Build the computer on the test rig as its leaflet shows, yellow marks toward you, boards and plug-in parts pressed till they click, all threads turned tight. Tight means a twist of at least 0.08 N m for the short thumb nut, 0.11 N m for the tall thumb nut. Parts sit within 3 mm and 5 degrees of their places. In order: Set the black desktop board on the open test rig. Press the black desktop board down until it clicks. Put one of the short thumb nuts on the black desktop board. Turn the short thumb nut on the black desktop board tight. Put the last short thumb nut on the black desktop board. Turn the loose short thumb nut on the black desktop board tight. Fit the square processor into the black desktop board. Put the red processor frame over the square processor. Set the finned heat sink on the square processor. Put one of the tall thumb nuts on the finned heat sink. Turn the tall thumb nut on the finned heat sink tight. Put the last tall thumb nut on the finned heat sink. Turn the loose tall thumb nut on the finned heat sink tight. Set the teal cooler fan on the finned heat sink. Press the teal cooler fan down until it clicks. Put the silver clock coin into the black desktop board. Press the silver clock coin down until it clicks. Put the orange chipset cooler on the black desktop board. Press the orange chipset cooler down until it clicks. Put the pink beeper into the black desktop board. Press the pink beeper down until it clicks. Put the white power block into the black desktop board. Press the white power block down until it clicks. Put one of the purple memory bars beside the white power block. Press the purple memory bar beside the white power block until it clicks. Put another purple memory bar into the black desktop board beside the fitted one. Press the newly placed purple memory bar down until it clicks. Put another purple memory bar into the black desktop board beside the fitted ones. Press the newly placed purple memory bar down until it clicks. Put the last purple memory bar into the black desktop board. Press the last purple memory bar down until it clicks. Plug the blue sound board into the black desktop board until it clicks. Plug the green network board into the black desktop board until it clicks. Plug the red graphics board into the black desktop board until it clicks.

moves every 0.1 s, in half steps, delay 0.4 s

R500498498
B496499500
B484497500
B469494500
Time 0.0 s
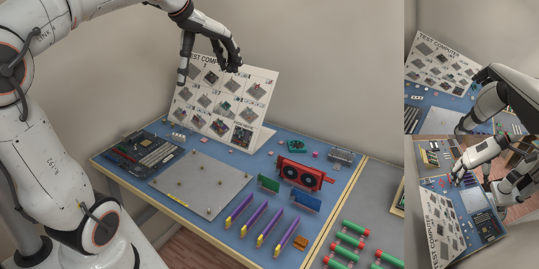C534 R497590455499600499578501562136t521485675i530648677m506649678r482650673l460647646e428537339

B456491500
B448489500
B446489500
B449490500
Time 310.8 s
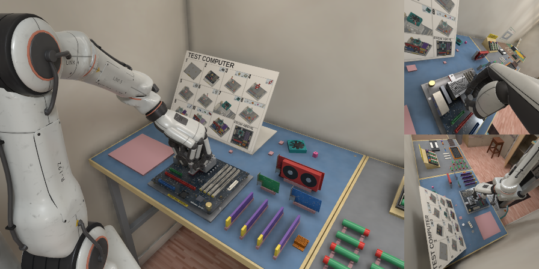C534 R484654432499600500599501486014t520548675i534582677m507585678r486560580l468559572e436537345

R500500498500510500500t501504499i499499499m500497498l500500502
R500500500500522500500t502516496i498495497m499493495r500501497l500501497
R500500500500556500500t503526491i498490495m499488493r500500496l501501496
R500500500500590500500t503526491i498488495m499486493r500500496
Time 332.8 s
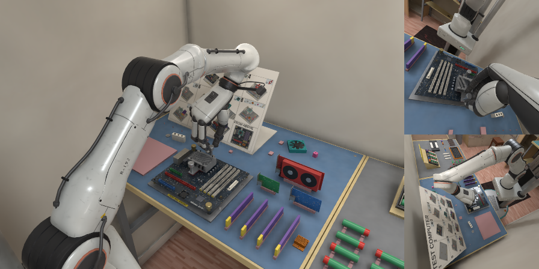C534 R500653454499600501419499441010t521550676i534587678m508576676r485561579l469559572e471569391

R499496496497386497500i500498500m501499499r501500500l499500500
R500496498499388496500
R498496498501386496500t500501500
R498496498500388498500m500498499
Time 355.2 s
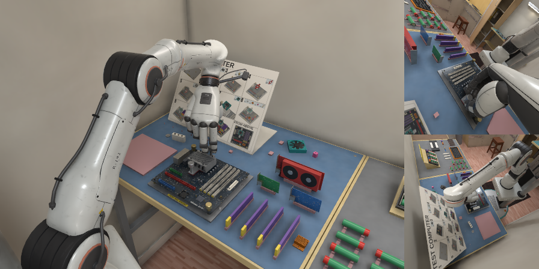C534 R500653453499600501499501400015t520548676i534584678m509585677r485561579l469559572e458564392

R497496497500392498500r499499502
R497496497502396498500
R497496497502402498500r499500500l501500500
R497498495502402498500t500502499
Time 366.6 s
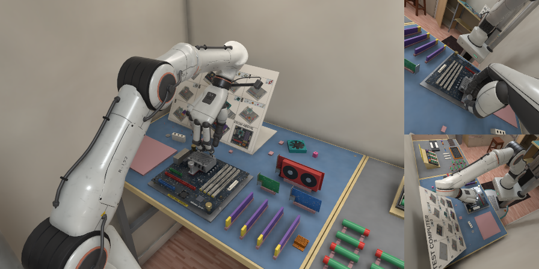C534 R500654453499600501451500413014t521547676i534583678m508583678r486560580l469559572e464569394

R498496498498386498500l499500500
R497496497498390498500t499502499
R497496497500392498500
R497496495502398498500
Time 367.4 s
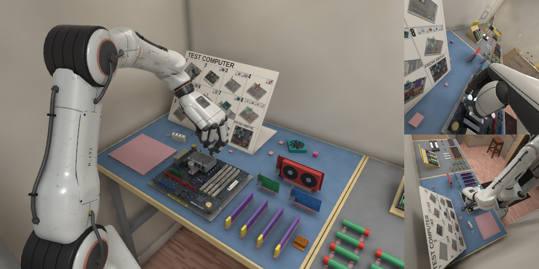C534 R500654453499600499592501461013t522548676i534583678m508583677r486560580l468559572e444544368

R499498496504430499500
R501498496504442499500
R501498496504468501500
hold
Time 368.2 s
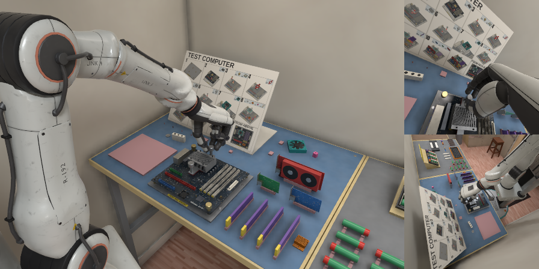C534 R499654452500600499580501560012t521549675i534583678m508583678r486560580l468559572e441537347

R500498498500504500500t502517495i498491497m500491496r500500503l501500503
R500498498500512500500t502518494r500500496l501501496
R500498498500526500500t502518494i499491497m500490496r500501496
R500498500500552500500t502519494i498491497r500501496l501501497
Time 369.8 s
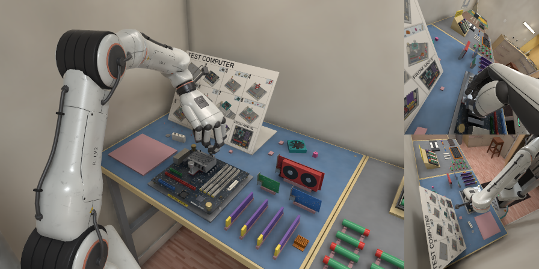C534 R499654453501600500551500414008t521551675i534580677m509581677r486561580l469559572e450555385

R501502494502598502500
R501500494502594502500
R501500494502594502500
R501502494503588503500
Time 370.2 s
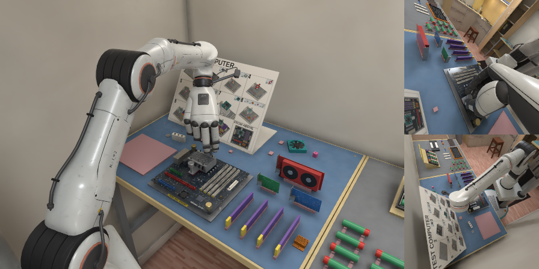C534 R500654453501600499486499401008t521551675i534580677m509581677r486561580l469559572e458565393

R501500494503582503500
R501500496503556503500
R501500496503524503500
hold
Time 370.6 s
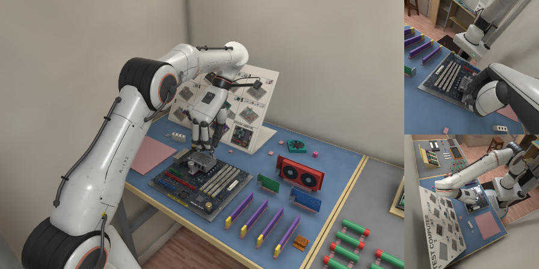C534 R500654453501600498420500440008t521551675i534580677m509581677r486561580l469559572e470569391

hold
R499500496502496500500t502517495i498493498m500492497
R499500496502492500500t500503499i500499499m500499499
R498500498500484500500t500499500i500501500m500501500
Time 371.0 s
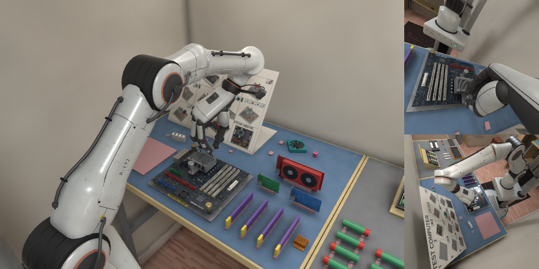C534 R500654453499600499407499463008t521551675i534580677m509581677r486561580l469559572e472567388

R500500498500472500500t500499500i500501500m500501500
R498498498500448500500t500499500i500502500m500502500
R498496498500424500500t500499500
R498496500500406498500
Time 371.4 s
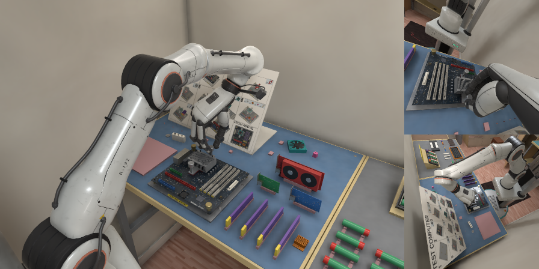C534 R500654453499600499410499457011t521549676i534581677m509582677r486561580l469559572e472567388

R498498500500398498500t500500499
R496496499498390498500
R498496498497386497500
R498496498497384497500r501500500l499500500
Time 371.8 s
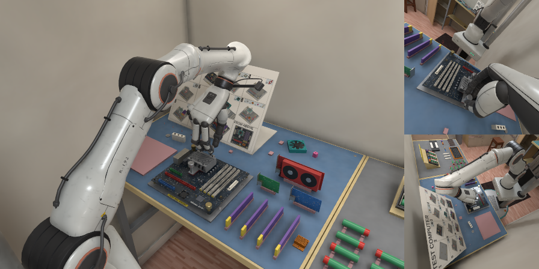C534 R500654453499600501443500418014t521548676i534583677m509584678r486561580l469559572e467569393

R498496498498386498500
R497496497500388498500
R497496497500390498500r499500500l501500500
R497496497500394498500t500501501
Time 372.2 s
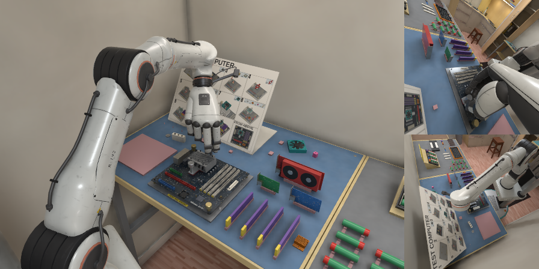C534 R500654453499600500524501403015t521547675i534583677m509584678r486561580l468559572e455560390

R497496497500398498500
R497496497502402498500t499501500
R497498495502404500500
R499498496502406500500
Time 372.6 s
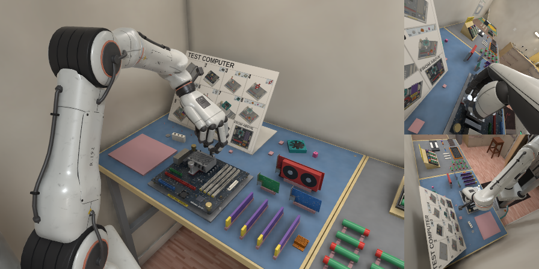C534 R500654453499600499588501452015t521547675i534583677m509584678r486560580l468559572e445547373

R499498496504418499500
R499498496504430499500
R499498496504444501500t500501500
R500498498502468500500
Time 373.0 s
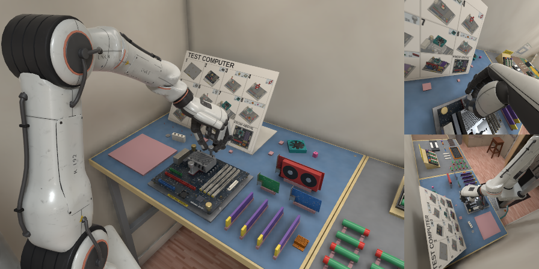C534 R500654453499600498597502523015t521548676i534583677m509584678r486560580l468559572e441539355

hold
hold
hold
Rt501501500
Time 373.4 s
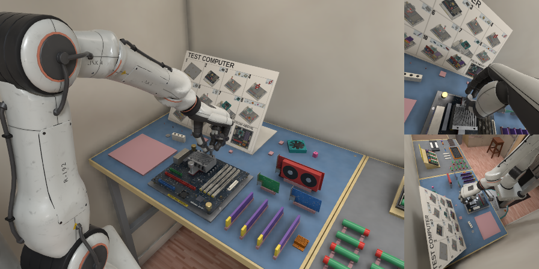C534 R500654452500600498580501560014t520548676i534583677m509584677r486560580l468559572e441537347

Rt501499501i499501501r500498507l501498506
Rt501498501i499497501m500496501r500497514l502496512
R500498498502502500500m500496500
R498498498502508500500i500494500m500501500
R498500498500516500500t500502500i500498499m500498499
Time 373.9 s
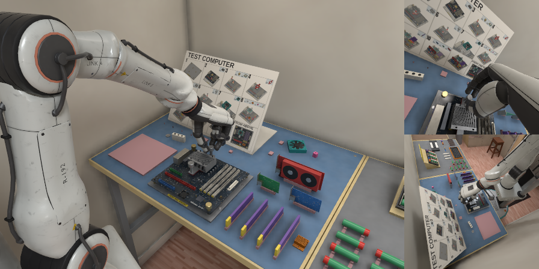C534 R500654452500600499580501560015t521548676i534584678m509584678r486560582l468558574e441537347

R498500498500538500500t501513496i499493497m500492497r500500498l500501498
R498500498500566500500t502524492i497488495m499487495r500500496l501500496
R498498500498586500500t503529489i497485494m499484493r500500496l501501496
R500498500498594500500r500500496l501501496
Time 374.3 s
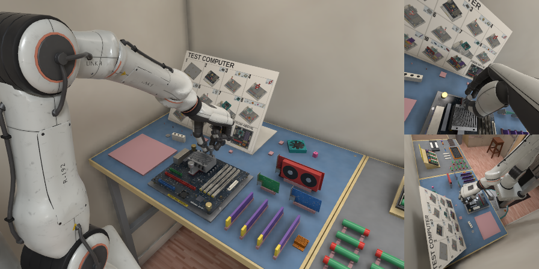C534 R500654453499600500583501555014t521547677i534581679m509583678r486557594l470555584e441537348

R500498498498596500500t505527490r500500496l501501496
R500498498498598500500t507528490m499484492r500501496
R500498498498600502500r500501496l500501497
R500498498498600502500r500501496l500501497
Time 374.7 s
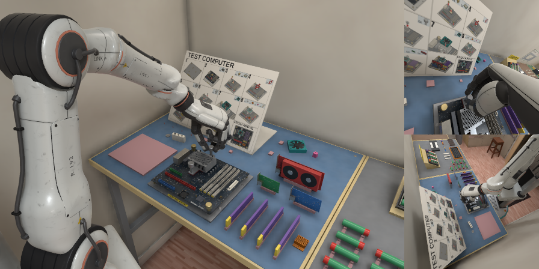C534 R500654453499600500600501500008t519551676i534578677m509582678r486557589l470556580e442540360

R501498496498600502500
R501500496500602502500t509527490m499483492r500501496l500501497
R501500496500600502500
R501500496500600502500
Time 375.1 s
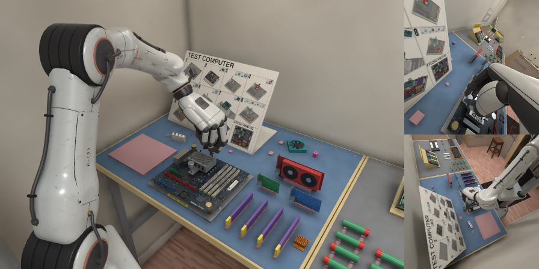C534 R500654453500600500573500432007t518551676i534578677m509582678r486558584l470558575e447550379

R499500496502602502500t511527490r499502499l500501499
R499500496502600502500
R499500496502600502500t513527490r499502499
R499500496502596502500
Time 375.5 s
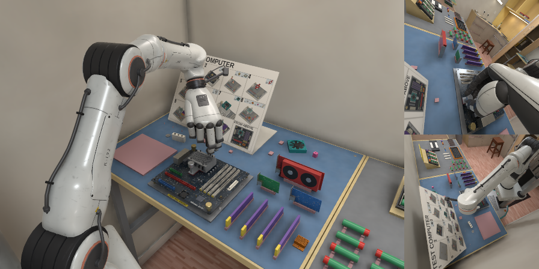C534 R500654453501600499506499400007t516551675i534577677m508582678r486559580l469559572e457564393

R499500496503592503500t515528490
R501500496503588503500
R498500498503574503500
R498498498504542501500t517528490m499482491
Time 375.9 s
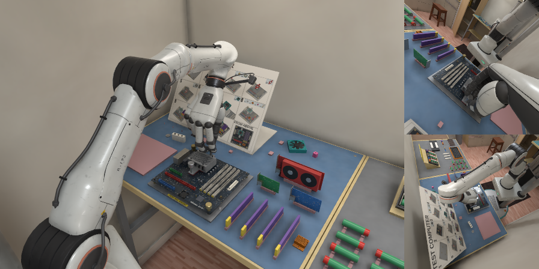C534 R500654453501600498437499422006t515551675i534576677m508582678r485561579l469560572e468570394

hold
Rt519527490
hold
Rt512517495i497493498m500489495
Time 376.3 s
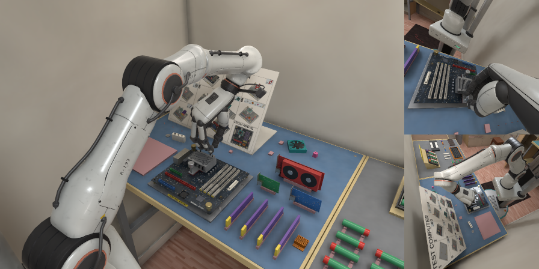C534 R500654453500600498408499461005t514552675i534576676m508582678r485561579l469560572e472567388

R498498500502498500500t502503499i499499499m500498499
R498498500502492500500t500499500i500501500m500501500
R498498500502484500500t500499500i500502500m500501500
R498496500502466500500t501498500i500502500m500502500
R498494500502440500500t501498500i500502500m500502500
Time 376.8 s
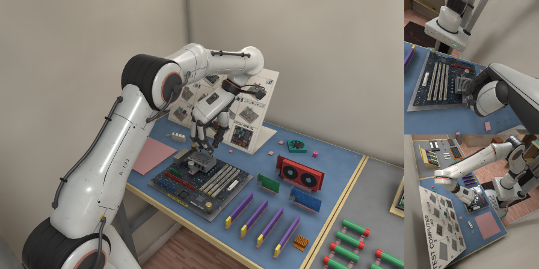C534 R500654453500600499408500461006t514552675i534576677m507582678r485561579l469560572e472567388

R498494500500418500500t501498500i500502500m500503500
R498496502498406500500t500498500i500502500m500502500
R498498502498400498500t500499500i500501499
R498498500498394498500t500501500r501500500l499500500
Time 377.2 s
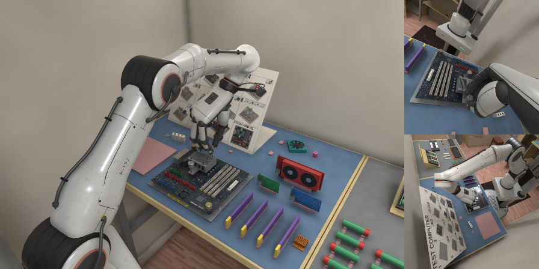C534 R500654453499600500422500438013t514548675i535580677m507585678r485561579l469560572e470569391

R498496498498390500500
R498496498498390500500
R498496498500388498500
R498498498500390498500i500499500r499500500l501500500
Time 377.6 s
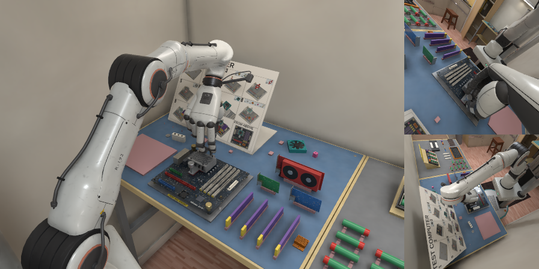C534 R500654453499600501484501401016t514547675i535582676m507587678r486561579l468560572e461566394

R498500498500402498500
R496498499500444498500
R496498499500482498500
hold
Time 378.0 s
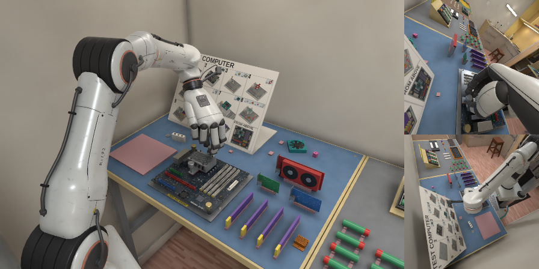C534 R500654453499600500561501421015t514548675i535581676m507587678r486561579l468560572e449553383

R500498498
Rt507502501i498504501m502496499r500496514l502496513
R500498498500502500500t507503501m502495499
R500498498500504500500t505503501i499503501m501495500r500498511
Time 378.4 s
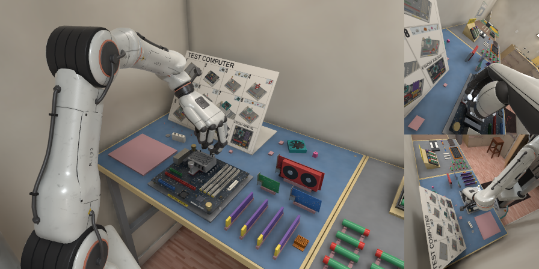C534 R499654453499600500579500439015t514548675i535582677m507587678r486561579l468560572e446549377

R500498498500510500500t502501500m500499500
R500498498500526500500t502513496i499495499m499495497r500501498l501500498
R500500498500556500500t503524491i498489496m499489494r500500496l501500496
R503500497500580500500t504530488i498487495m499487493r500500496
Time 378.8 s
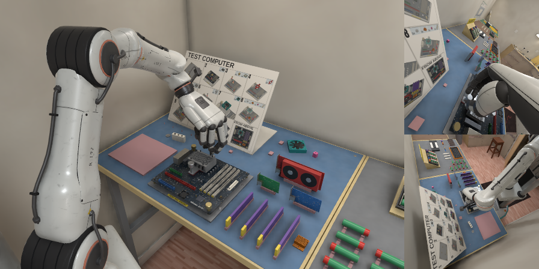C534 R499654453499600500578500438014t520549677i533585677m509584678r486557592l470555584e446549377

R503498497500592500500t505528489m499488495r500500496l501501496
R503498497500594500500m499488495r500500496l501501496
R503498495500592502500t510527490i498490497r500501496
R501498494502594502500m500487494r500501496l500501497
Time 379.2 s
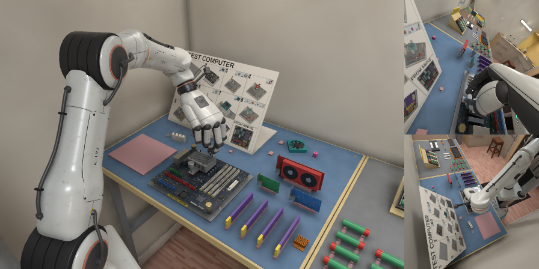C534 R499654453500600500549500413008t517552675i533582677m509581676r486557590l470556581e450556386

R501498494502592502500t515527490r500501496l500501497
R501498494502590502500
R501498496502592502500t519526491m499486494r500501497l500501497
R501498496502588500500t521525491i497492497
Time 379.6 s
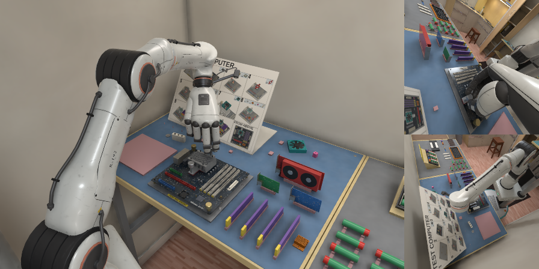C534 R500654453501600499481500402005t511554674i534579676m508581677r486558585l470557577e461567394

R501496494504584501500t522524491i497491496r499502498l500501498
R504496493504570501500t522523491i496488495m500493496l500501499
R506496491504540501500t514521492i497490496r499502499
R506496491504514501500t515523492i497487496m500493497r500502499
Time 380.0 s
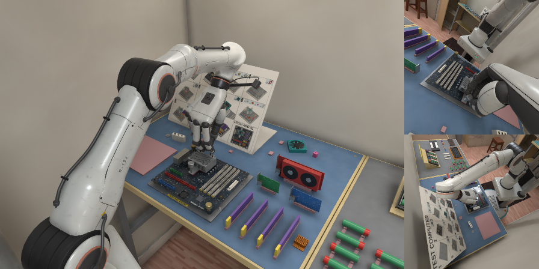C534 R499654454500600498425499434000t509558673i534581677m508577675r486559581l469558573e470570392

R506496491502504500500
hold
hold
R503496495t515523492
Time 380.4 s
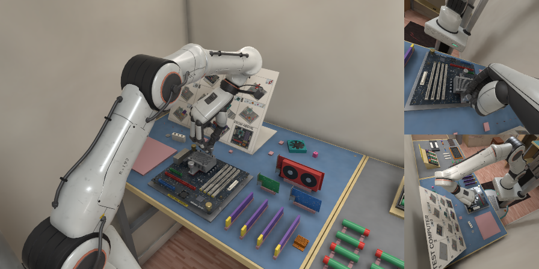C534 R499654454500600499408499462000t509559672i534581677m509575674r486561580l469559572e472567388

R501496496t514512497i498493497m499498499r500499502l501498503
R501496496t512495502i499502500m500507502r500497509l501498505
Rt511487503i500507500m500512502r500495510l501497510
Rt512485503m501511502r500498510l501498509
R503496495t512488502i500505500r500499506
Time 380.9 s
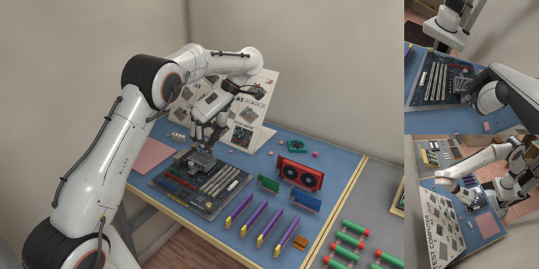C534 R499654454499600499407499463000t509559673i534581678m509576675r486561580l469559572e472567388

R498486498t505495501i500503501
R498476498t500500501i500501501r500500501l500500501
R498474498t498502500i500499500
R500478498i500499500
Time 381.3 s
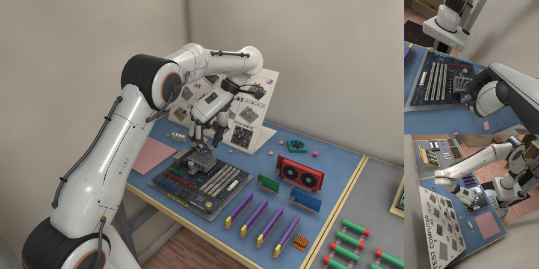C534 R499654454499600499407499463020t520545676i534587677m509587677r486557592l470556583e472567388

R500488498
Rt499501500
hold
hold
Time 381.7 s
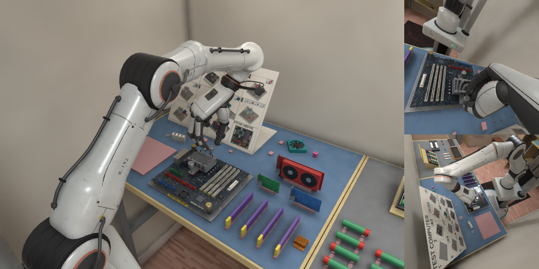C534 R499650454499600500407499463023t522544677i534588678m509588678r486557594l470555584e472566387

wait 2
R499480496t500494500i500505500m500505500
R499460494t500489500i500511500m500511500
R499444477t500484500i500515500m500515500
R497438458t500483500i500517500m500517500
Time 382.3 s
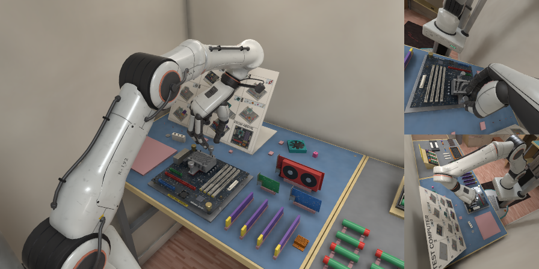C534 R499649454499600500407499463022t521545677i534588678m509588678r486557594l470555584e472566387

R496438444t500487500i500513500m500513500
R495446439
R497462450
R499476467498498502500
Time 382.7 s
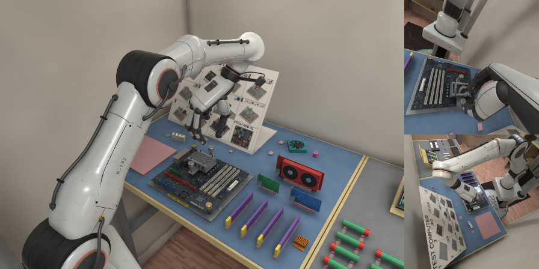C534 R499640451500600500407500463049t521531677i534602678m509602678r486557594l470555584e469561382

R511498486498488502500
R527514500498476500500
R538524506498462500500
R547526508498450500500
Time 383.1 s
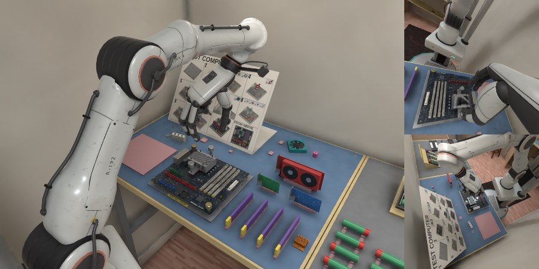C534 R498630440500600501407500462069t521522677i534612678m509612678r486557594l470555584e466553375

R549526511498442500500
R546524512498438498500
R546522512498436498500
R545520512500436498500
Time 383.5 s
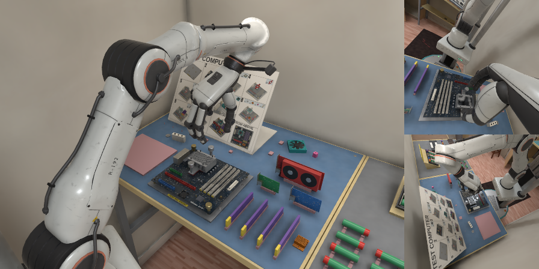C534 R505633441499600501418500443069t521521677i534612678m509612678r486557594l470555584e470560382

R543518511500436498500
R543514511501436496500
R540512513501436496500
R538512512500434498500
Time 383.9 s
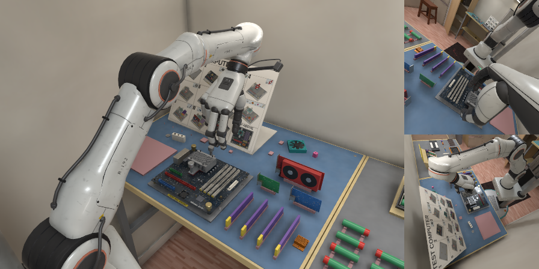C534 R515639444499600500452499412069t521521677i534612678m509612678r486557594l470555584e471568389

R538512512500436498500
R538510512501434496500
R538508512501436496500
R536508512503436497500
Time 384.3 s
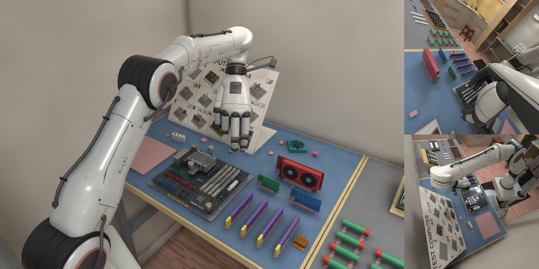C534 R524642447498600500499500400069t521521677i534612678m509612678r486557594l470555584e468567391

R536510514502436498500
R534508514502436498500
R534508512502436498500
R534506512503436497500
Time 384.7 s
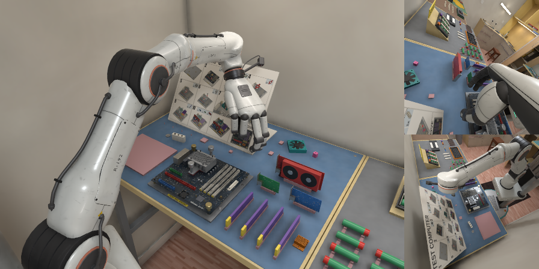C534 R533645449499600499546500411069t521521677i534612678m509612678r486557594l470555585e464562387

R534506514505438497500
R534508514504436499500
R536508512504436499500
R536506512504438499500
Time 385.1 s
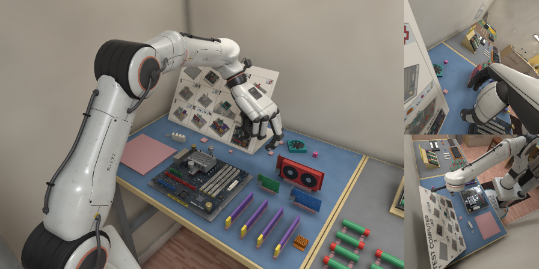C534 R541648453498600498582500443069t521521677i534612678m509612678r486557594l470555585e462555380

R536506514504436499500
R536506514504436499500
R534506514504440499500
R534506514504444499500
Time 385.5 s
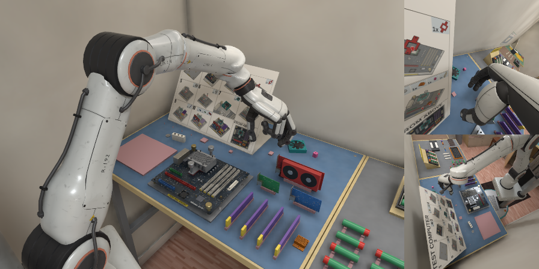C534 R548650456499600498599501488069t521521677i534612678m509612678r486557594l470556585e462551373

R532504511504450499500
R530504511504456499500
R528502510506460499500
R527502510506462499500
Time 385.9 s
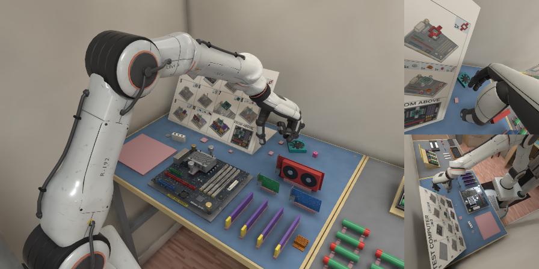C534 R556653460499600498594502535069t521521677i534612678m509612678r486557594l470556585e467551370

R527502510504462499500
R527502510504464499500
R528504510504462501500
R534504512504458501500
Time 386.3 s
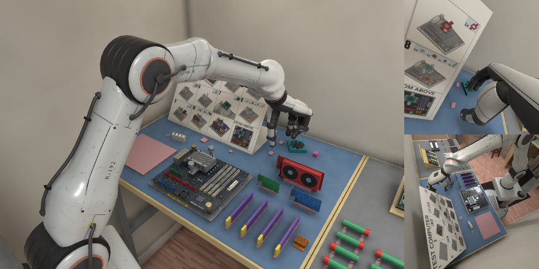C534 R562654462499600498577502564069t521521677i534612678m509612678r486557594l470556585e473554370

R541506517504452501500
R547508520502448500500
R545510520502454500500
R541508517503462503500
